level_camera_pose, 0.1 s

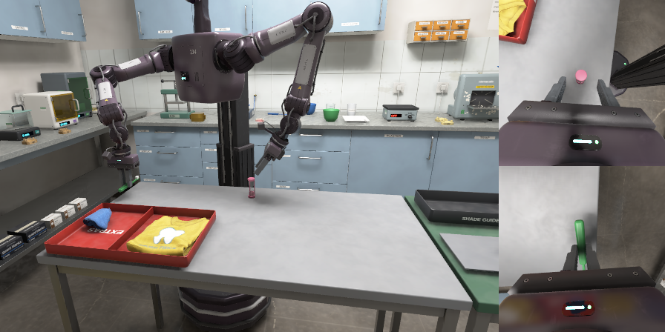R -506 456 1166, 0 100 0, -99 0 15, 15. L 26 389 1126, -57 82 6, 10 0 100, 60. Base. Camera 509, -1 32 95, 100 2 0
R374614541500600500401500515015 L507597531443582506510500600060 B500500500

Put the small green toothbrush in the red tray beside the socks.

R375612539499600500400499506011
